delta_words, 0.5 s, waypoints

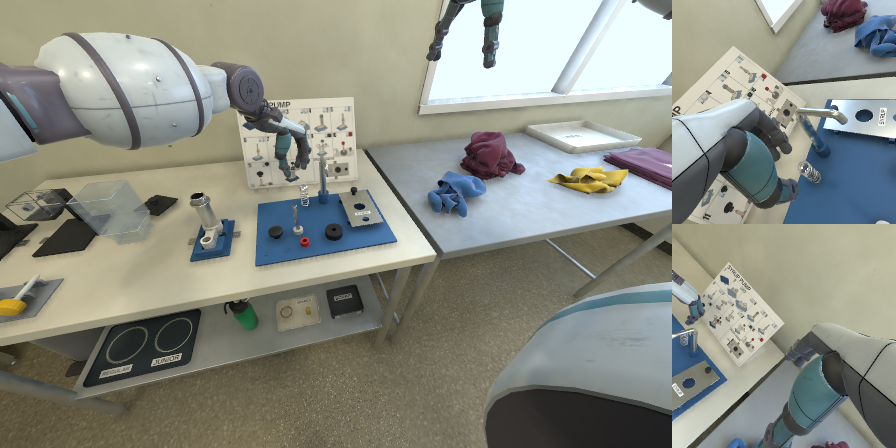R 279 64 630, 0 100 0, -54 0 84, 119, tips 21 -14 152, 30 130 154, 6 130 155. L -125 328 603, 0 100 -1, -51 -1 -86, 39, tips 22 -29 153, 34 -88 155, 9 -88 154. Base. Camera 475, 0 68 73, 100 0 0

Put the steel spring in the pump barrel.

R up 1 tipaway 0t500500500 L right 17 down 25 away 9 tipaway 0 open 1t501501500i500500500m500500500 B500500500
